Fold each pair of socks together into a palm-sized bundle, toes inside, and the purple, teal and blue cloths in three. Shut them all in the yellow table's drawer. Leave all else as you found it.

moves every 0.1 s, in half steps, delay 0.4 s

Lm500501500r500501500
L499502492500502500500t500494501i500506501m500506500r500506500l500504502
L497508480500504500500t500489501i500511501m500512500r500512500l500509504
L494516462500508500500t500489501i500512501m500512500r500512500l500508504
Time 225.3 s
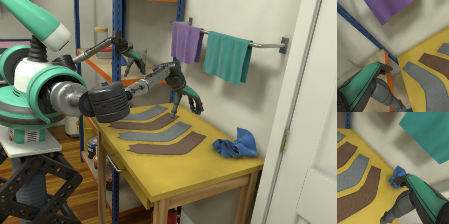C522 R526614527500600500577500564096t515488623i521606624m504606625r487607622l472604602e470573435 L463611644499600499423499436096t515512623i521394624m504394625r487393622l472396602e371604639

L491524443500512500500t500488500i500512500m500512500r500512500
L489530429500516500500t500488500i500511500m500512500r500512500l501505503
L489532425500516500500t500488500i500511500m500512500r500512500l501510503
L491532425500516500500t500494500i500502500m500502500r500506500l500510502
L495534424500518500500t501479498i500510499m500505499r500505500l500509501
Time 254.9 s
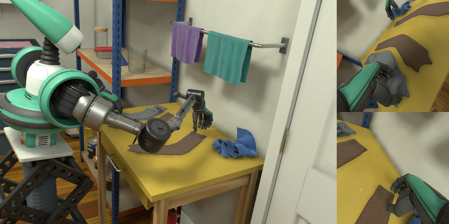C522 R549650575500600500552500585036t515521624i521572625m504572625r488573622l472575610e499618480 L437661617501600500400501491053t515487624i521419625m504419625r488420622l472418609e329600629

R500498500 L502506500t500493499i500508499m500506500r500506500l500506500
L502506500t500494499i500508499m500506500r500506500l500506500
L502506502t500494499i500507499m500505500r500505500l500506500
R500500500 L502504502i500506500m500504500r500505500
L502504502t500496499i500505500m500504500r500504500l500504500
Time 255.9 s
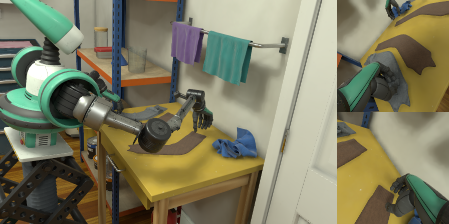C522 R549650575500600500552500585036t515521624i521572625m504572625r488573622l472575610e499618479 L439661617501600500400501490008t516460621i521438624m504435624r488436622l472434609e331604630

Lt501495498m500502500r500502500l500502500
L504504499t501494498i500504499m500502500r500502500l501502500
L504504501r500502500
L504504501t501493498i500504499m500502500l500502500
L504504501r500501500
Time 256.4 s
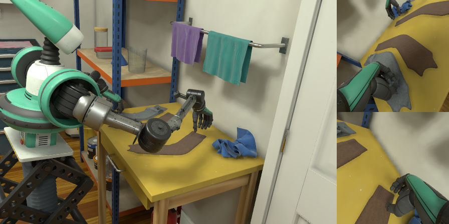C522 R549650575500600500552500585036t515521624i521572625m504572625r488573622l472575610e499618479 L440661617500600500400501490003t516459621i521442623m504440623r488440622l472438609e332605630

L504504501r500501500
L504504499t501492498i500504499m500502500r500501500l500501500
Lr500501500
L500504500i499505499r500501500l500501500
Lt500491497m500502500r500502500l500501500
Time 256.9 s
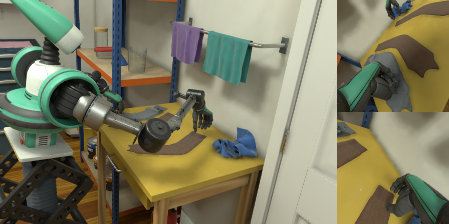C522 R549650575500600500552500585036t515521624i521572625m504572625r488573622l472575610e499618479 L441661618500600500400500491002t516459621i521443624m504442623r488443622l472441609e333607630

Ll500502500
Li500506498m500503499
Lt501490496r500501500
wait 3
L500498500498498502500
L502488502498496502500
L509472503500494500500
L515460504502490500500
L519454503500488500500
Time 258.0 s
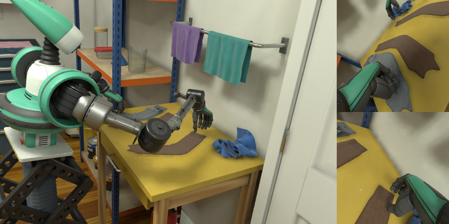C522 R549650575500600500552500585036t515521624i521572625m504572625r488573622l472575610e499618479 L442661618501600500400501491001t516459622i521443624m504443624r488446622l472444609e334607630

L521456505500488500500
L528458508500488500500
L534460511500486500500
L536462511500486500500i500507498
L538468512500486500500
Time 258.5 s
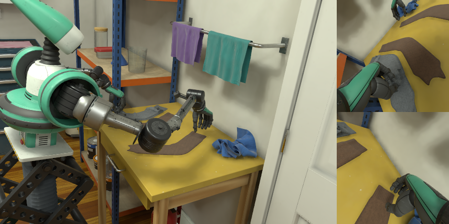C522 R549650575500600500552500585036t515521624i521572625m504572625r488573622l472575610e499618479 L444653618500600500401500484000t516459622i521443624m504443624r488446622l472444609e337609631

L540474512500484500500r500501500l500501500
L541478514502484500500t501490497
L541478516502482500500
L543482518500482500500m501502500
L543484518500482500500t501490496i499508497m501503499
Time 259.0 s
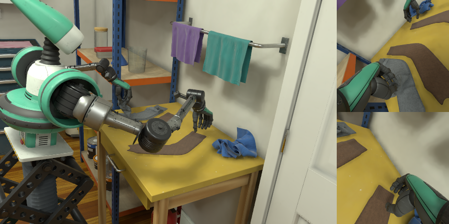C522 R549650575500600500552500585036t515521624i521572625m504572625r488573622l472575610e499618479 L453643621500600500404500472000t516459622i521443625m504443624r488446622l472444609e349614633

L543488518500484498500t501489496r500501500l500501500
L535492515500486498500m500503499
L522496511502490500500
L511498504
Li499509497m500503499
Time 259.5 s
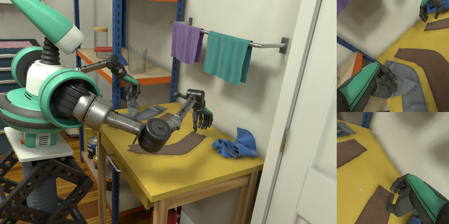C522 R549650575500600500552500585036t515521624i521572625m504572625r488573622l472575610e499618479 L463639625499600500409499458000t516458622i522443625m504443624r488447622l472445609e364618634

hold
hold
Lm500503499r500501500
Ll500501500
hold
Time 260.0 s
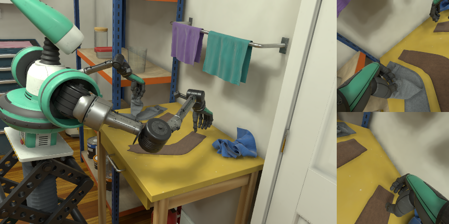C522 R549650575500600500552500585036t515521624i521572625m504572625r488573622l472575610e499618479 L470638628500600500413500451000t516458623i521443625m504444624r488448622l472446609e370619633

hold
L505500503500496500500
L513502508500494500500
L524504515500490500500
L531508520500486500500
L536510523500482498500
L536514523500482498500m500503499
L534516523500482500500e532498495
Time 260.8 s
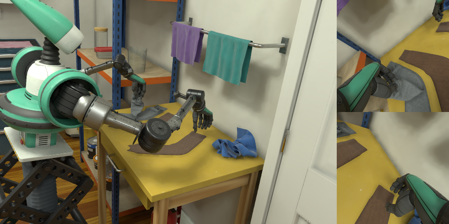C522 R549650575500600500552500585036t515521624i521572625m504572625r488573622l472575610e499618479 L471638629500600500415500448000t516458623i521443625m504445624r488448622l472447609e371619633

L532516523500484500500
L532518523500484500500t501488496
L530522524502486500500
L528526522502486500500
L526528522500486498500i499510497r500501500
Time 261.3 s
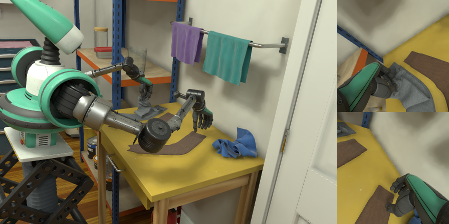C522 R549650575500600500552500585036t515521624i521572625m504572625r488573622l472575610e499618479 L480642635500600500424500436000t515458623i521443625m504445625r488448622l472447609e380620631

L526530522500486498500t502488495m500504498
L523532521500486500500l500501500
L521532517502488500500i500511496
L519530517502488500500
L514526512m501504499
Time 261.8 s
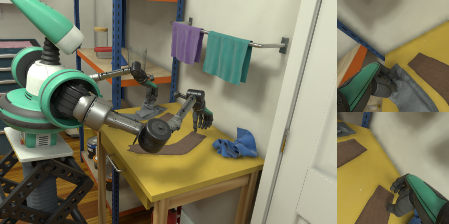C522 R549650575500600500552500585036t515521624i521572625m504572625r488573622l472575610e500618479 L488648641500600499433500426000t515457623i521443625m504445625r488449622l472447609e388621628

L509516509500494498500
L503508504
hold
hold
hold
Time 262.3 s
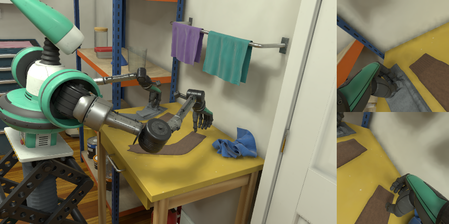C522 R549650575500600500552500585036t515521624i521572625m504572625r488573622l472575610e500618479 L493656645500600500440500420000t515458623i522443626m504445624r488449622l472447609e393622625

hold
Lt501494497i499505498m500499499r500496500l500496501
Lt500508500i499495499m500491500r500488500l499487501
Lt500518501i499487500m500485500r500485500l500484501
Lt500520502i500485500m500485501r500483500l501484499
Lt500516502r500490500l501490499
Lt500507500i500496500r500493500l501494499
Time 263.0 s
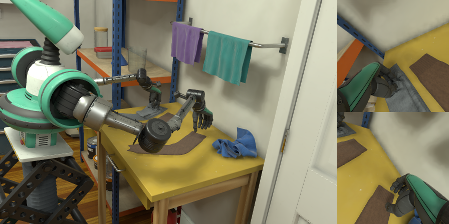C522 R549650575500600500552500585036t515521624i521572625m504572625r488573622l472575610e500618479 L493657645500600500441500419000t515458623i521443625m504445625r488448622l472446609e393623625

Lt500501500m500499500
Lr500499500l500499500
hold
hold
hold
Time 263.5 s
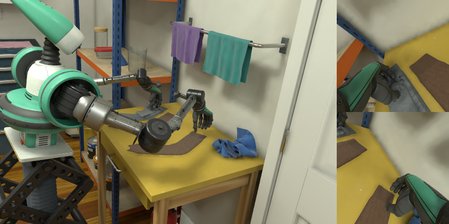C522 R549650575500600500552500585036t515521624i521572625m504572625r488573622l472575610e500618479 L493657645500600500441500419035t515478625i521428625m504429625r488429622l472427609e393623625

hold
hold
hold
L500494500
L500486500
L498474498
L495466497
L495472497
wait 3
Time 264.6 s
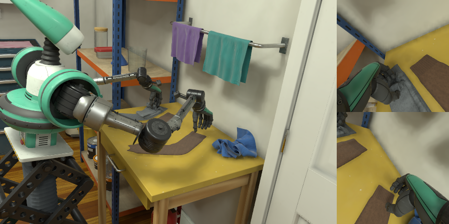C522 R549650575500600500552500585036t515521624i521572625m504572625r488573622l472575610e500618479 L493654645500600500441500419034t515478624i521429625m504429625r488428622l472426609e394622625

L491494493500504500500t500501500i500499500m500499500r500499500l500499500
L480484485500508500500
L464476475500516500500
L452470467500522502500e451494522
L444478462500526502500
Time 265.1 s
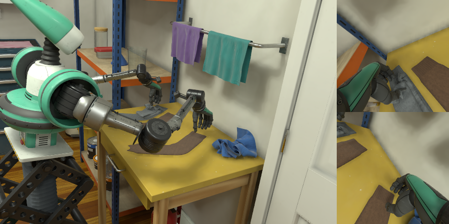C522 R549650575500600500552500585036t515521624i521572625m504572625r488573622l472575610e500618479 L492651645500600500441500419034t515478624i521429625m504429625r488428622l472426609e394621626

L438490463500526500500
L434500465498528500500
L432502468498530500500
L433504470498530502500
L433504470500530502500
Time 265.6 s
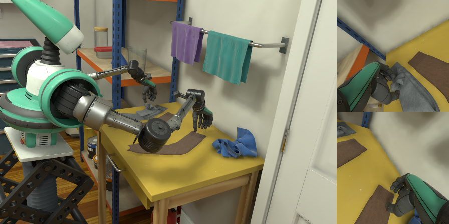C522 R549650575500600500552500585036t515521624i521572625m504572625r488573622l472575610e499618479 L483645638500600501429500429035t515478624i521428625m504428625r488427622l472425609e383621630

L431504470500530500500
L431506472498528500500
L431508472498528500500
L431508472498528502500e417452498
L433512472500526502500
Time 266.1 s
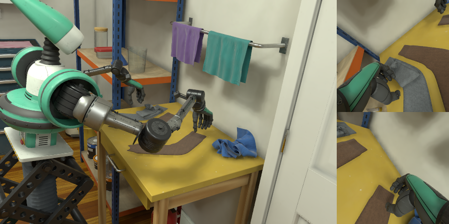C522 R549650575500600500552500585036t515521624i521572625m504572625r488573622l472575610e499618479 L466646630500600501413500450035t515478624i521428625m504428625r488427622l472425609e363620633

L433518474500524500500
L436528475498524500500
L442532476498522500500
L455528483498516500500
L470520488500510500500
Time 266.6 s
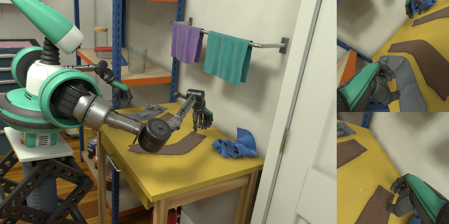C522 R549650575500600500552500585036t515521624i521572625m504572625r488573622l472575610e499618479 L448648623500600501404500473035t515478624i521428625m504428625r488427622l472425609e341610633

L485510494
L495504497500502502500
hold
hold
hold
